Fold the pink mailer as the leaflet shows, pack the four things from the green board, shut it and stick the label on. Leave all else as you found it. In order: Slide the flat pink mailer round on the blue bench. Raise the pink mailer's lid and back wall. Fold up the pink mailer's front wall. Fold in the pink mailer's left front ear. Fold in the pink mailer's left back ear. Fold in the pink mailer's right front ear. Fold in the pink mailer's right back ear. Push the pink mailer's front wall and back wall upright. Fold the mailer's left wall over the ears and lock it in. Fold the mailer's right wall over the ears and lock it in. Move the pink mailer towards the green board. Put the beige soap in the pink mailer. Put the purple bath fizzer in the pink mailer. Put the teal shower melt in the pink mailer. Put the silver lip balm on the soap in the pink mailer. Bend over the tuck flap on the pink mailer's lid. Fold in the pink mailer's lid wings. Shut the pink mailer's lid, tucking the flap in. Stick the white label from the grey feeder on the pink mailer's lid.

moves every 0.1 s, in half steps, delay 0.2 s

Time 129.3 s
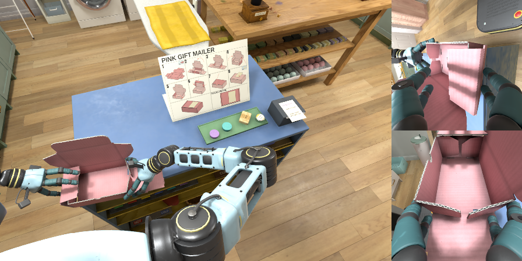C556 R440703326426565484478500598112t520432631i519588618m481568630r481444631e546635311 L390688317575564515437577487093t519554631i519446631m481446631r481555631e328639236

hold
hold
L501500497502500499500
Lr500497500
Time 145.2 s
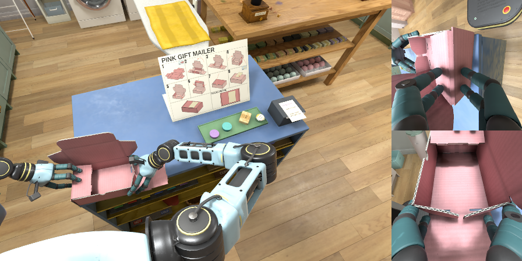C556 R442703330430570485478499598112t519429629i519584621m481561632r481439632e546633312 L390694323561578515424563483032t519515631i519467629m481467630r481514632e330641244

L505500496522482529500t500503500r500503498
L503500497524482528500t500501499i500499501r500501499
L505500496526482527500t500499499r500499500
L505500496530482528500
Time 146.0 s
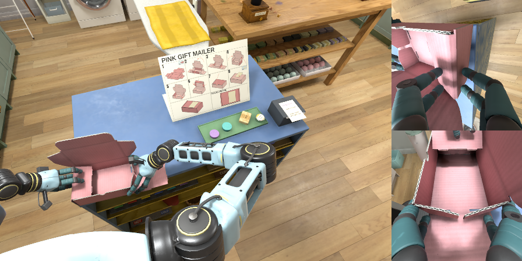C556 R442703330430570486479499598112t519429629i519584622m481560632r481440632e545633313 L390694323533584544412544481032t519516631i519468629m481467630r481515631e328639237

L508500498539484529500i500496500
L506500498538484527500t500500502
Rm500502500 L506500498538484527500t500500501i500498499
Rm500503499r500497499 L506502498538484527500i500500499
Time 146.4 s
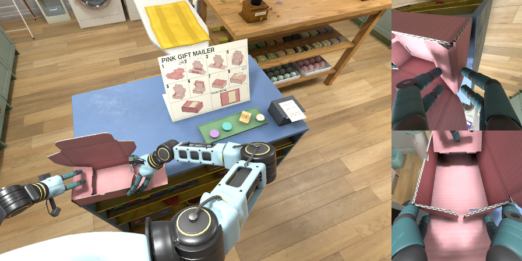C556 R442703330430570486479499598112t519429629i519584622m481560632r481440632e545633313 L390694323518578560408535481033t519515631i519466630m481467630r481515631e329641235

Rm500504498r500496498 L508502498537486528500
Ri500489507m500505498r500494498 L506502498537486528500
Rt500507503r500493497 L505502496536486526500
Rr500491497 L503502497528488520500
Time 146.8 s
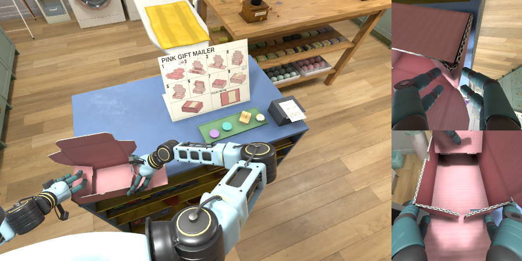C556 R442703330430570486479499598112t520430630i519585621m481562631r481440631e545633312 L391693323501564577405525480034t519515632i519466628m481467630r481515631e334649231

Ri500488508m500499500r500490497
Lt500500498i500502502
Rm500497501r500501500 Lt500499497
Rm500495502r500505502 Lt500499496i500504503
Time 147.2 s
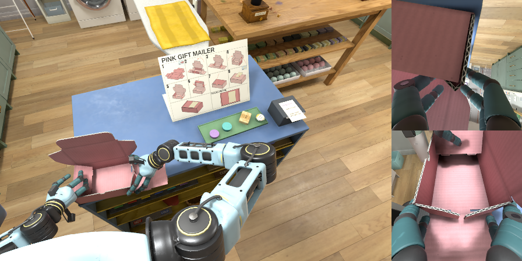C556 R442703330430570486479499598112t520430630i519585621m481565630r481438631e545633312 L391693322491553584404518478034t519516632i519466628m481467630r481515631e337653230

Rm500493503 Lt500498496
Rm500491503 L500502500t499498498i500502502
Rm500489504r500502501 Lt499497501i500499500
Rm500488504r500504501
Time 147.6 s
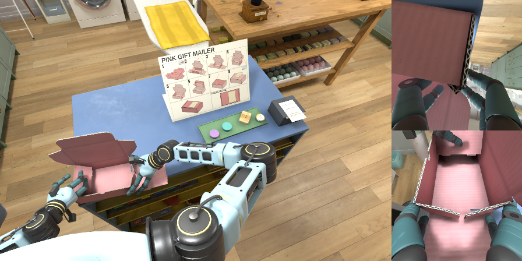C556 R442703330430570486479499598112t520431630i519586621m481564631r481437631e546633312 L391693322490552585404517478031t519516628i519469631m481467630r481515631e337654230

Rm500488504r500505501 Lt501506502i500501500m500504501r500496500
Lt501506501i500500501
R499508496497498499500 Lm500504501r500496500
Li500499500m500504500r500496500
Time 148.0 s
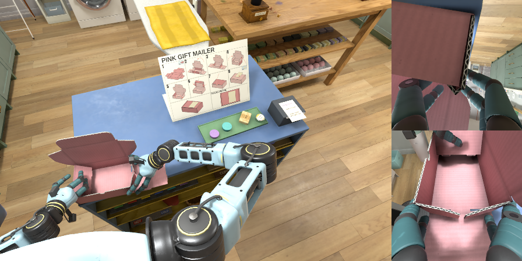C556 R442703330430570486479499598112t520431630i519585621m481562632r481437631e546633312 L391693322490552585404517478032t518516630i519468631m481468630r481515631e337654230

Rm500500499r500501500 Lm500505500r500496500
Rm500501498 Lm500505500r500496500
Rm500503497r500502501 Lm500505500r500496500
Rr500503502 Lm500505500r500496500
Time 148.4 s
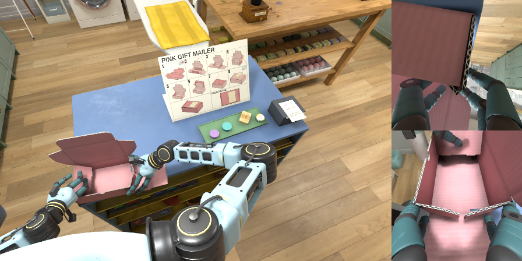C556 R442703330430570487480498598112t520431630i519585621m481562632r481437631e546633312 L391693322490552585404517478036t519521631i519468631m481473631r481510631e337654230

R499506496m500500499r500504502 Lm500505500
Rm500498501r500505502 Lm500505500
Rm500495502r500506501 Lm500505500
Lm500505500r500499500
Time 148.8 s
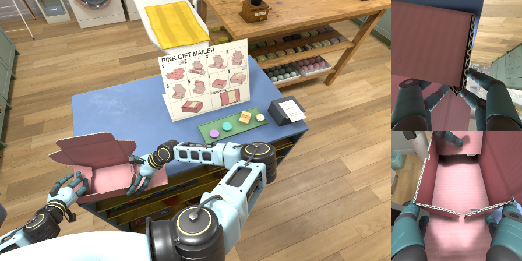C556 R442703330430570486479499598112t520431630i519586621m481564629r481438631e545633313 L391693322490552585404517478037t519521631i519468631m481479631r481505631e337654230

Rm500498502r500500499 Lm500505500
Rm500496503 Lm500505500
Rm500495504 Lm500505500
Rm500493504 Lm500505500
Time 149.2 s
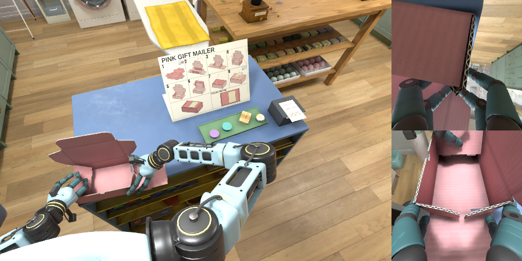C556 R442703330430570486479499598112t520431630i519586621m481564630r481438631e545633313 L391693322490552585404517478037t519521631i519468631m481485631r481504631e337654230

Rm500491503r500501501 Lm500505500
Rm500493502 Lm500505500
Rm500498500 Lm500505500
Lm500505500
